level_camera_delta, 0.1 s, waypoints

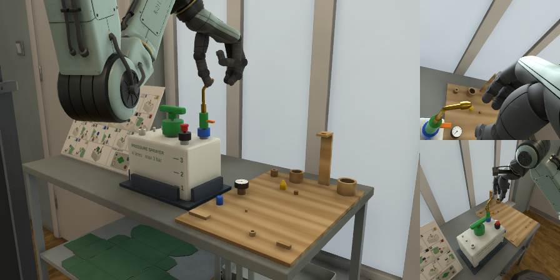R 21 72 896, 4 100 7, 92 -6 38, 36, tips 20 29 148, 31 84 150, 8 84 150, -13 49 80. Base. Camera 385, 0 24 97, 100 1 0

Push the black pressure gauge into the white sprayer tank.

R508504502499488500511t500494500i500505500m500505500r500500499 B500500500
